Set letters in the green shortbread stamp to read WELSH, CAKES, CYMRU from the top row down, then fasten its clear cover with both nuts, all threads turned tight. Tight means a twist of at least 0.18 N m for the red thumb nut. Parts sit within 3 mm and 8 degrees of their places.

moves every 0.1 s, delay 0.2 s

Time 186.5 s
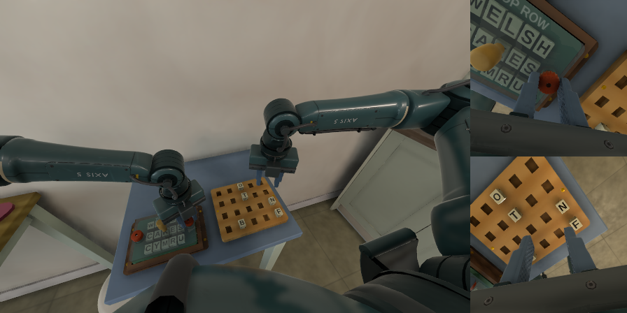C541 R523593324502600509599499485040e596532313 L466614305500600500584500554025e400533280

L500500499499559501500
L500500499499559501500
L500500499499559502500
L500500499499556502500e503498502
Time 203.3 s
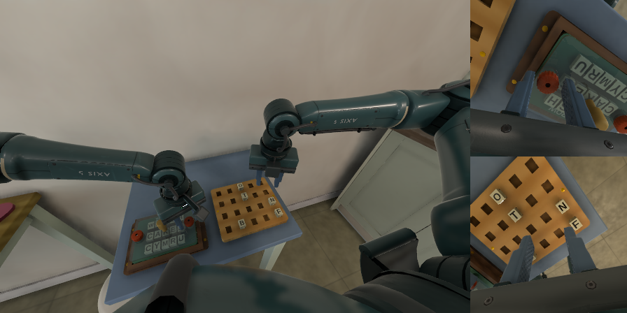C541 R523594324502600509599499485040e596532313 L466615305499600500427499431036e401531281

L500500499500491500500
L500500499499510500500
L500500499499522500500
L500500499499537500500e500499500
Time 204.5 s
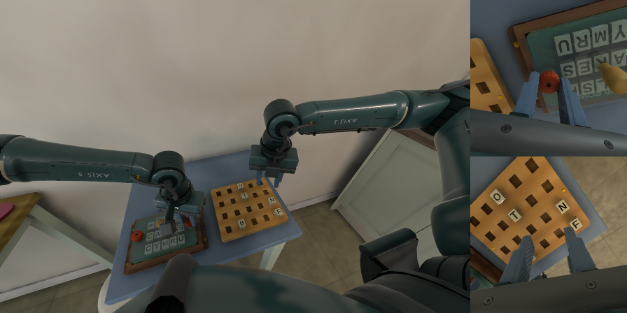C541 R523594324502600509599499485040e596532313 L466615305500600500404500527025e401532281

L499500499499558501500
L499500499499558501500
L499500499499558501500
L499500499499558501500e502498501
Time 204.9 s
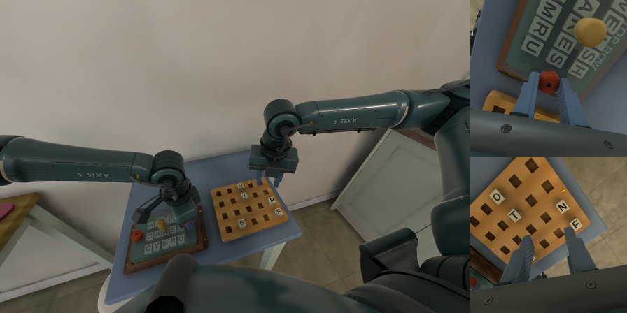C541 R523594324502600509599499485040e596532313 L466615305501600500456500590025e400532281

L499500499499558501500
L499500499499558501500
L499500499499558501500
L499500499499558501500
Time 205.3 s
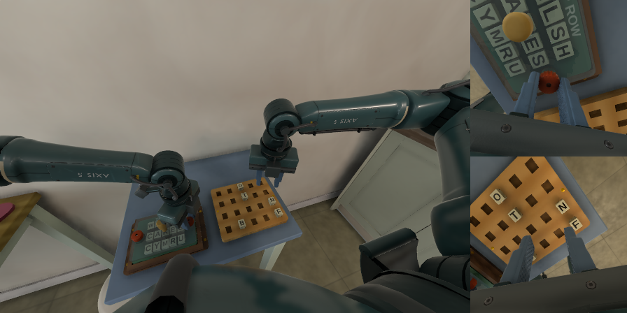C541 R523594324502600509599500485040e596532313 L466615305501600500538500593025e400532281

L499500499499558501500e502498501
L499500499500558501500
L499500499500556501500
L499500499499537501500
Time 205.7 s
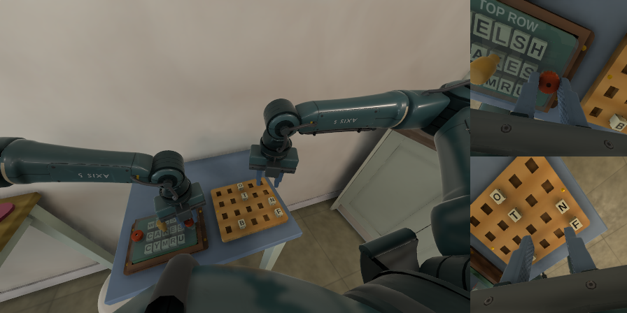C541 R523594324502600509599499485040e596532313 L466615305501600499593499536025e400533281

L499500499499516501500
L499500499500505501500
hold
hold
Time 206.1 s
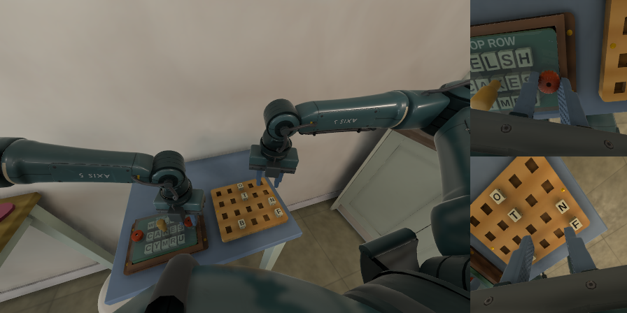C541 R523594324502600509599499485040e596532313 L466615305500600499600500495025e400533281

L499500500500502501515
hold
hold
L500500500
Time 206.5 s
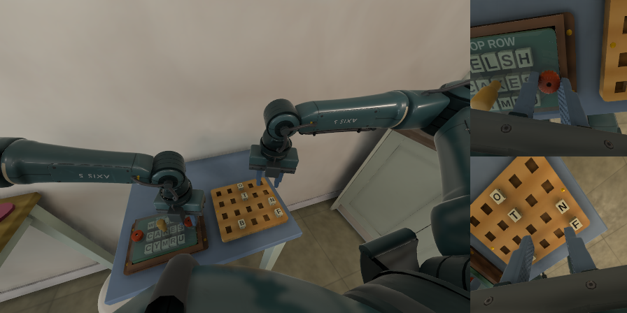C541 R523594324502600509599499485040e596532313 L466615305500600500600500494031e400533281

L501498500
L501489500
L500478500
L498466499
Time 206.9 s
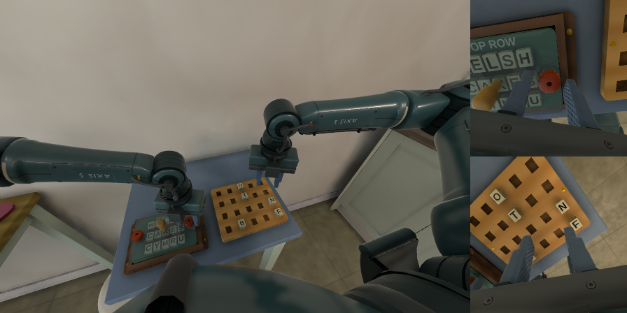C541 R523594324502600509599499485040e596532313 L466615304499600500600501493040e400533281

L496459498500500499520
L485460492e485477481
L472465487499500500500
L463472482
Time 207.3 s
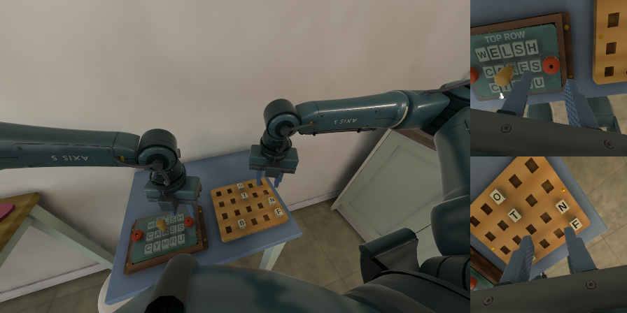C541 R523594324502600509599500485040e596532313 L464600304500600500600500493046e398527278

L459478480
L459481480
L462483481
L468486484e480498465
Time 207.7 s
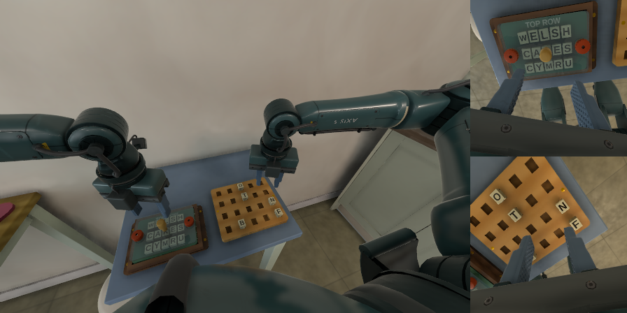C541 R523594324502600509599500485040e596532313 L449588296500600500600500493060e385521264

L476489488
L487494494
L496498498
hold
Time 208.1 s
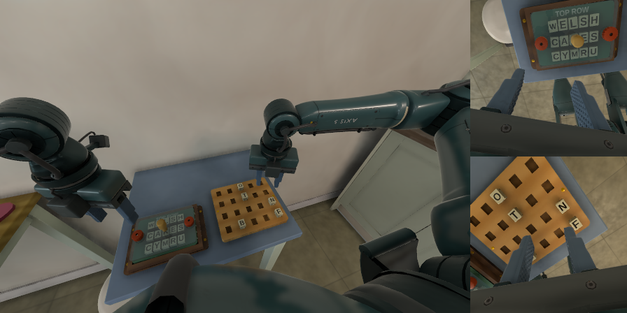C541 R523594324502600509599500485040e596532313 L437583290500600500600500493060e376521249

hold
hold
hold
hold
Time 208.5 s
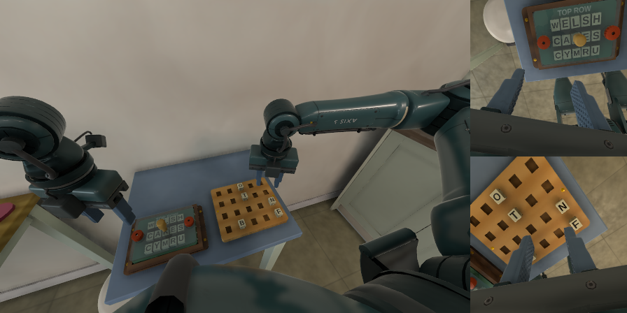C541 R523594324502600509599499485040e596532313 L436583290500600499600500493060e375521248

hold
hold
hold
hold
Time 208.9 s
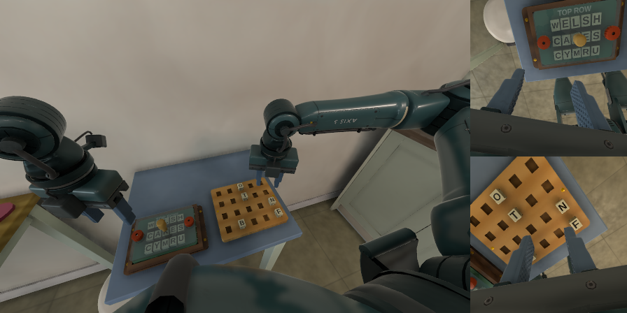C541 R523594324502600509599499485040e596532313 L436583290500600499600500493060e375521248

done
